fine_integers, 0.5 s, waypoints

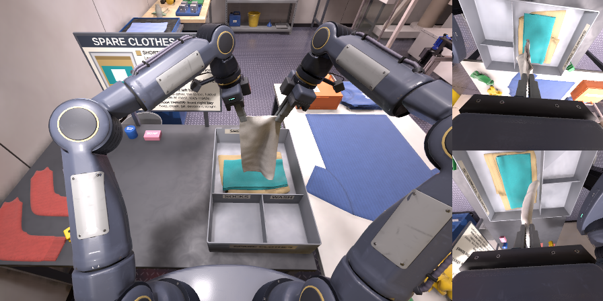R 523 -161 399, 0 33 -94, -100 0 0, 7. L 524 -51 400, 0 -33 -94, 100 -1 0, 4. Base. Head 0 49. Camera 52 -1 784, 66 0 -75, 0 -100 0
52302,-16092,39946,-20323,20398,3474,669,52382,-5052,39952,20454,20344,-3449,367,0,0,0,6,8502

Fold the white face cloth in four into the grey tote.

51312,-17570,37475,-20295,20289,3565,471,51432,-6500,37460,20318,20320,-3597,0,6,-32,-2,17,8483
